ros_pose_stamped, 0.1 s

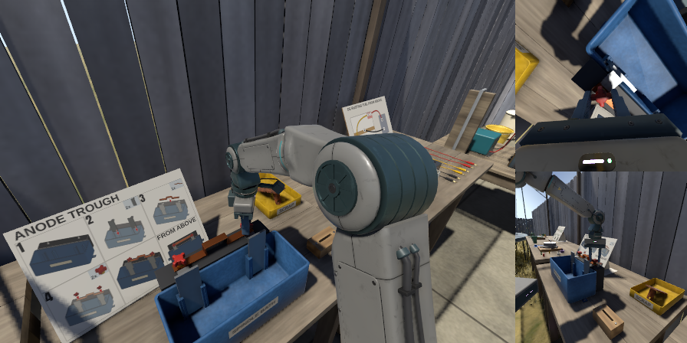R 515 221 158, 0 -1 -100, -100 1 0, 37. Base. Camera 13 156 658, 84 6 -53, 7 -100 0
pose: {position: {x: 0.5146, y: 0.2211, z: 0.1579}, orientation: {x: 0.704, y: -0.710, z: 0.003, w: 0.001}}
gripper: {position: 0.0368}
base: {forward: 0.0000, left: 0.0000, turn_left: 0.000}

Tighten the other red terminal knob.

pose: {position: {x: 0.5138, y: 0.2212, z: 0.1569}, orientation: {x: 0.695, y: -0.719, z: -0.001, w: 0.004}}
gripper: {position: 0.0000}
